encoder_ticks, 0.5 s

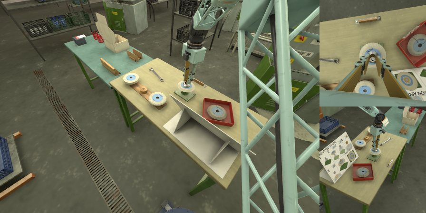R joints -45 48 78 0 53 -119, 685 647 142, 0 0 -100, -29 -96 0, 28. Torso joints 160. Camera 34 265 725, 45 45 -77, 71 -70 0
1540,2600,2937,2048,2655,696,28,160

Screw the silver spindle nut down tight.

1540,2600,2937,2048,2655,554,11,160
